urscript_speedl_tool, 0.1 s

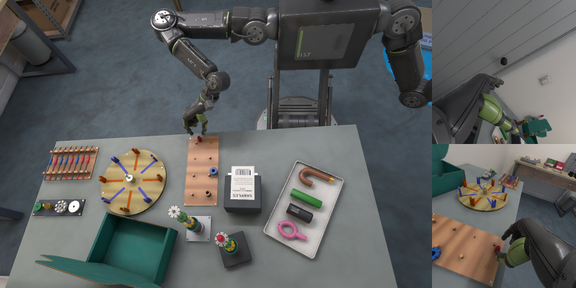R -211 817 478, -2 92 -38, -100 0 7, 17, tips 15 24 125, 15 69 126, 6 44 74, -10 40 66, -21 39 60. L 577 591 353, -92 -8 -37, -36 -12 92, 96, tips 15 12 123, 21 -106 124, 4 -106 125, -13 -107 122, -28 -104 102. Base. Camera 878, -15 88 45, 99 17 0

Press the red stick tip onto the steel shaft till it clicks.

speedl(in_tool([-0.010, 0.002, 0.060, 0.00, 0.00, 0.00]), a=5) # right
rq_move(232) # right
set_thumb([-0.001, 0.036, 0.000]) # right
set_index([0.000, -0.030, 0.000]) # right
set_middle([0.000, 0.000, 0.000]) # right
set_ring([0.000, 0.000, 0.000]) # right
set_little([0.000, 0.000, 0.000]) # right
speedl(in_tool([0.000, 0.000, 0.000, 0.00, 0.00, 0.00]), a=5) # left
rq_move(0) # left
set_thumb([0.000, 0.000, 0.000]) # left
set_index([0.000, 0.000, 0.000]) # left
set_middle([0.000, 0.000, 0.000]) # left
set_ring([0.000, 0.000, 0.000]) # left
set_little([0.000, 0.000, 0.000]) # left
set_base([0.000, 0.000, 0.00])
